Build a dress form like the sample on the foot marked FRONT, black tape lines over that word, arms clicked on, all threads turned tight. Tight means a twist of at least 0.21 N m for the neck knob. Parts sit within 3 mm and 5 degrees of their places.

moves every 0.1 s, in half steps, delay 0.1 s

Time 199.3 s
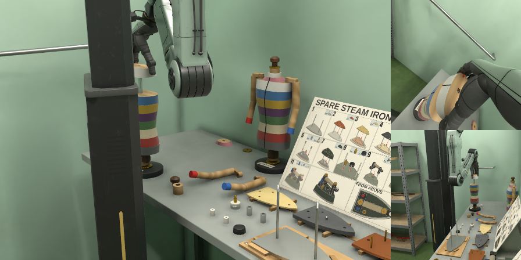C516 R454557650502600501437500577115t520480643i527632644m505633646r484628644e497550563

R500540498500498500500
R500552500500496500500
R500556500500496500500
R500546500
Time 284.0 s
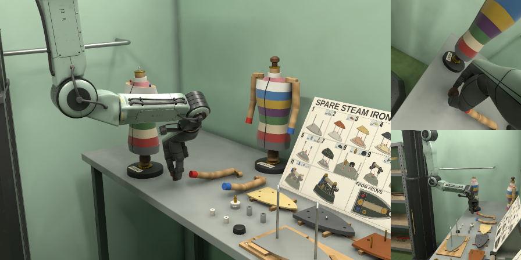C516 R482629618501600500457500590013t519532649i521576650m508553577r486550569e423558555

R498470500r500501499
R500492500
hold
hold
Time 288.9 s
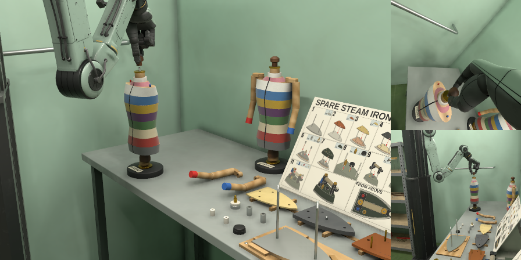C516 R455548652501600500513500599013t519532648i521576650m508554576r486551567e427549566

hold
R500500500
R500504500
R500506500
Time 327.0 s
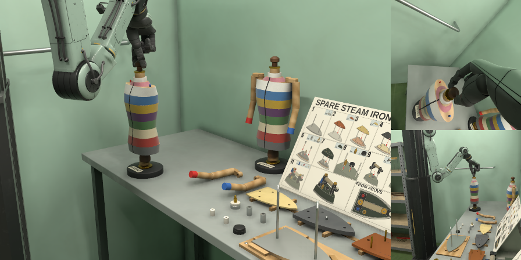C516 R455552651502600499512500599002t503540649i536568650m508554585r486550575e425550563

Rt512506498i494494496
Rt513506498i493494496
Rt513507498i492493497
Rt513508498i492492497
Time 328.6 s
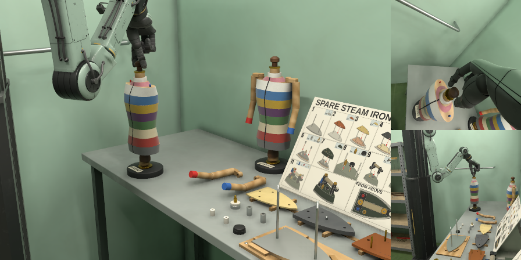C516 R455552651502600499512500599003t501539648i538569649m508554585r486550575e425550563

Rt511507500i494491498
Ri495493498
Rt510505500i494493498
Rt511506499i494493497
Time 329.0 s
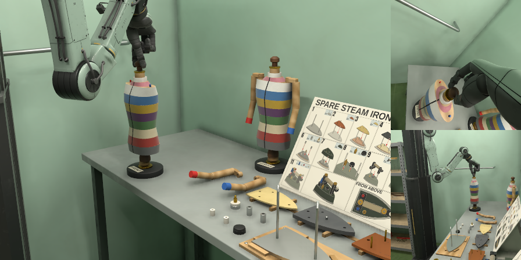C516 R455552651502600499512500599003t504539648i536569650m508554585r486550575e425550563

Rt512506498i492493496
Rt512506498i492493496
Rt513508497i492492496
Rt513509498i494491497
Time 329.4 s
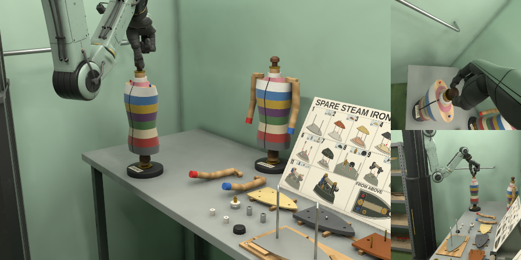C516 R455552652502600499512500599010t510534648i528574650m508554585r486550575e425550563

Rt511511497i495490497
Rt505499500i496501500
Rt502497500i498502500
Rt501495500i500504500
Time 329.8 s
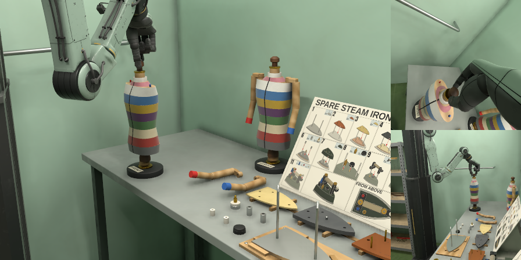C516 R455552651502600499512500599016t519531649i520577650m508554585r486550575e425550563

Rt498497500i503503500
Rt491499500i509501500
Rt485505500i515496500
Rt483509500i515492500
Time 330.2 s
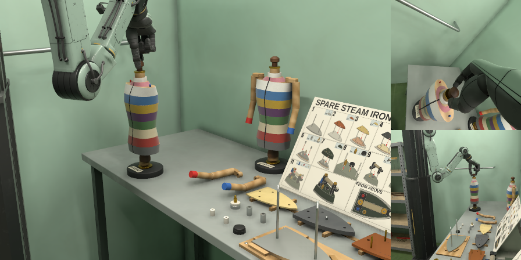C516 R455552651502600499512500599018t510529649i530579651m508554585r486550575e425550563

Rt490510499i510491499
Rt499510499i501490498
Rt507511499i495489497
Rt509511499i493489497
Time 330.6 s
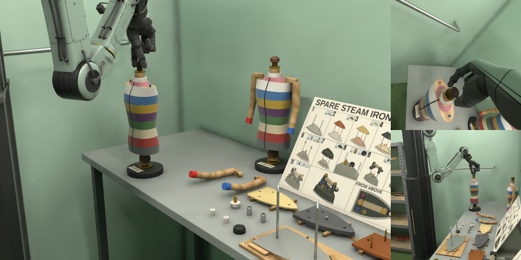C516 R455552651502600499512500599002t502540648i538568649m508554585r486550575e425550563

Rt510506500i495492498
Ri494493498
Rt511505499i494494497
Rt512505499i493494497
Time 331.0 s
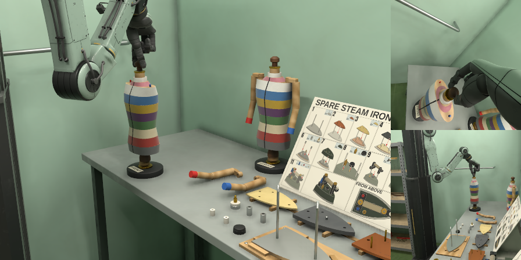C516 R455552651502600499512500599004t505538648i535570650m508554585r486550575e425550563

Rt513506498i493493496
Rt513507498i492493497
Rt513509498i493492497
Rt512510497i494491497
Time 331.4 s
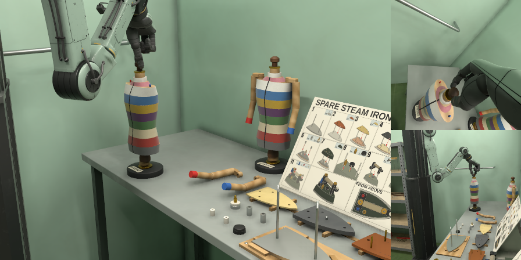C516 R455552652502600499512500599011t512533649i527574650m508554585r486550575e425550563

hold
Rt504499500i497501500
Rt502496500i499504500
Rt500496500i500504500
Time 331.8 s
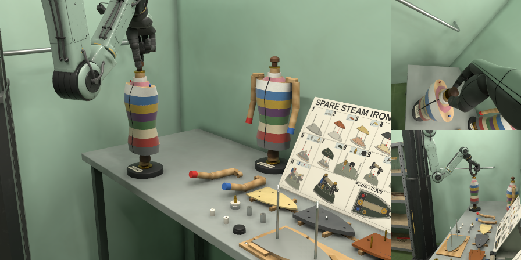C516 R455552651502600499512500599015t518531649i521577650m508554585r486550575e425550563

Rt495498500i506502500
Rt487502500i512498500
Rt483507500i516493500
Rt485509499i513491499
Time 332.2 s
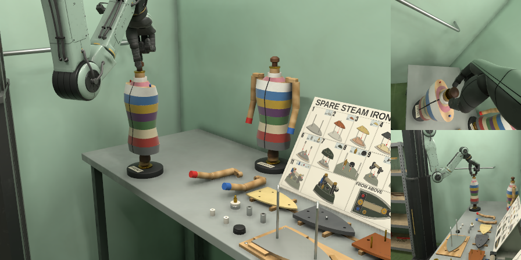C516 R455552651502600499512500599015t507531649i533577651m508554585r486550575e425550563

R500500500t495510500i505491499
Rt504511499i497490498
Rt510512499i493489497
Rt510507500i494492498
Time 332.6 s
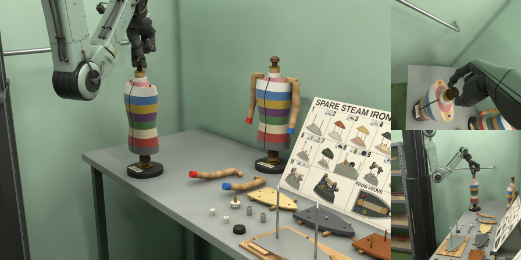C516 R455552651502600499512500599001t502541648i538568649m508554585r486550575e425550563

Rt510505500
Rt510505499i494493497
Rt511505499i493493497
Rt512506498i492493496
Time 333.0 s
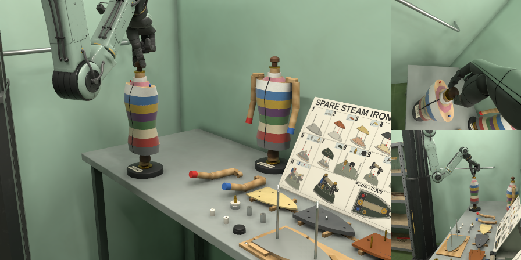C516 R455552652502600499512500599005t505538648i535570650m508554585r486550575e425550563

Rt513507498i492493497
Rt514509497i493492496
Rt513510497i494491496
Ri496490497
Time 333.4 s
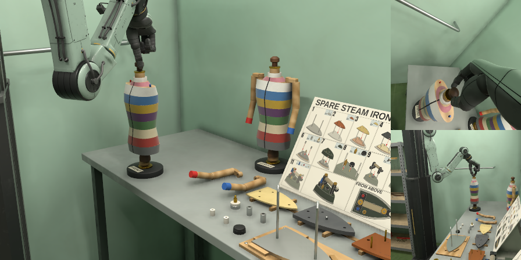C516 R455552652502600499512500599012t514533648i525575650m508554585r486550575e425550563

Rt504499500i497501500
Rt502497500i499503500
Rt501495500i500504500
R500500500t497497500i503503500
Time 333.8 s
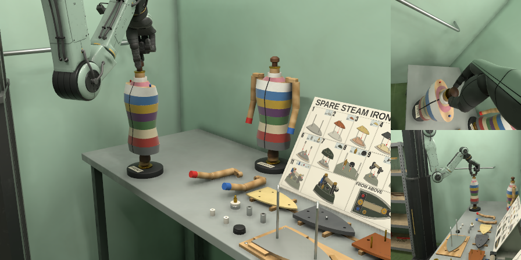C516 R455552651502600499512500599017t519530648i521579650m508554585r486550575e425550563

Rt490500500i510500500
Rt484506500i515495500
Rt484509500i515491500
Rt491510500i508491500
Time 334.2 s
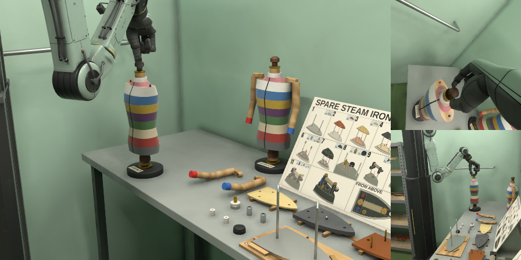C516 R455552651502600499512500599015t506531649i534577650m508554585r486550575e425550563

Rt501510499i500490498
Rt508511499i494489497
Rt509510499i493489497
Rt510505500i495492498
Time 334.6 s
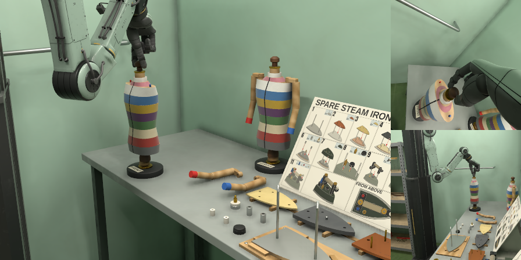C516 R455552651502600499512500599001t503541648i537568650m508554585r486550575e425550563

Ri495493497
Rt511505499i494494497
Rt512505499i493494497
Rt513506498i492493496
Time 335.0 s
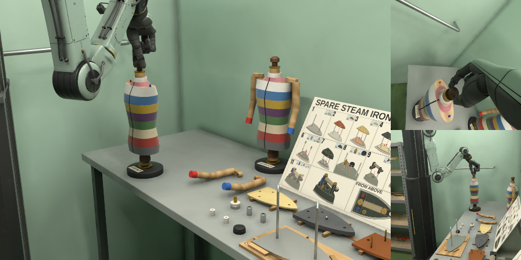C516 R455552652502600499512500599006t506537648i533571650m508554585r486550575e425550563

Rt513507497i492492496
Rt513509497i493491496
Rt512510498i494490497
Rt510511497i497490497
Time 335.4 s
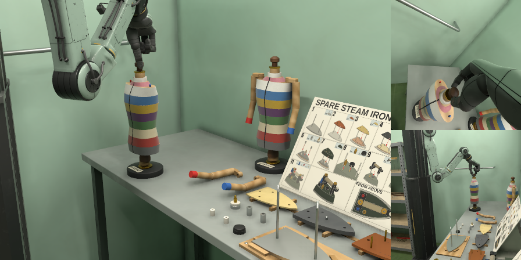C516 R455552652502600499512500599013t515533648i523575650m508554585r486550575e425550563

Rt505498500i498502500
Rt503495500i500505500
Rt499496500i501504500
Rt492498500i507501500
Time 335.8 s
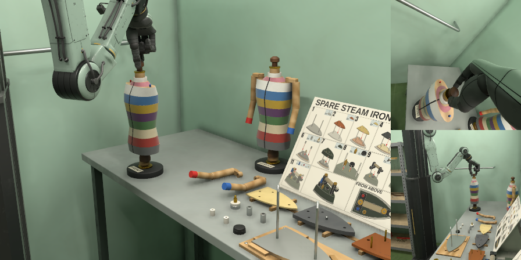C516 R455552651502600499512500599018t520529648i521579650m508554585r486550575e425550563

Rt485503500i513497500
Rt483508500i516492500
Rt488510500i511491500
Rt497510500i503491499
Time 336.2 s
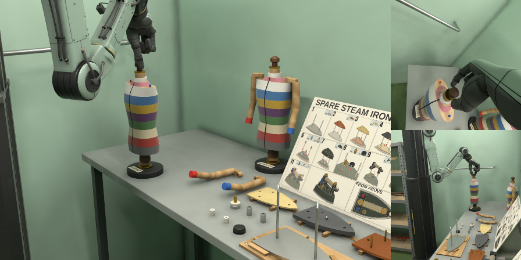C516 R455552651502600499512500599012t502533649i537575650m508554585r486550575e425550563

Rt506511500i496490498
Rt510511499i494489497
Rt510506500i495492498
Ri495493497
